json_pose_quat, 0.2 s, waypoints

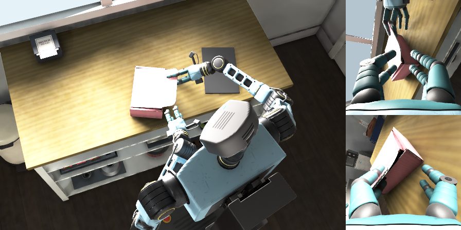R 563 -165 64, 42 77 -48, 34 -62 -71, 74, tips 18 -44 131, 19 45 131, -19 46 131, -19 -46 131. L 392 -50 125, 81 -35 -47, -55 -16 -82, 28, tips 19 22 131, 19 -22 131, -19 -22 131, -19 22 131. Base. Camera -146 391 1600, 33 -27 -91, -54 -84 5
{"right": {"position": [0.563, -0.165, 0.064], "rotation": [0.432, -0.857, -0.058, -0.274], "gripper": 0.074, "thumb": [0.018, -0.044, 0.131], "index": [0.019, 0.045, 0.131], "middle": [-0.019, 0.046, 0.131], "ring": [-0.019, -0.046, 0.131]}, "left": {"position": [0.392, -0.050, 0.125], "rotation": [0.199, -0.596, 0.618, -0.473], "gripper": 0.028, "thumb": [0.019, 0.022, 0.131], "index": [0.019, -0.022, 0.131], "middle": [-0.019, -0.022, 0.131], "ring": [-0.019, 0.022, 0.131]}, "base": [0.000, 0.000, 0.000]}

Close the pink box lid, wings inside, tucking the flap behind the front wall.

{"right": {"position": [0.563, -0.165, 0.063], "rotation": [0.431, -0.859, -0.057, -0.271], "gripper": 0.059, "thumb": [0.018, -0.035, 0.131], "ring": [-0.019, -0.052, 0.129]}, "left": {"position": [0.393, -0.050, 0.125], "rotation": [0.199, -0.597, 0.617, -0.472], "middle": [-0.019, -0.023, 0.132]}}
